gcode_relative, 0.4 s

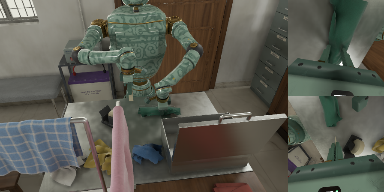R 500 -49 156, 0 0 -100, 100 0 0, 2. L 513 124 26, -30 1 -95, -95 -1 30, 35. Base. Camera 1381 25 769, -81 0 -59, 3 100 -3

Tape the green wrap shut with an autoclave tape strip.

T1 G91 G1 X0.0 Y0.0 Z0.0 A0.0 B0.0 C0.0 S0.2
T2 G91 G1 X-1.0 Y-0.1 Z-4.1 A0.0 B0.0 C0.0 S35.0
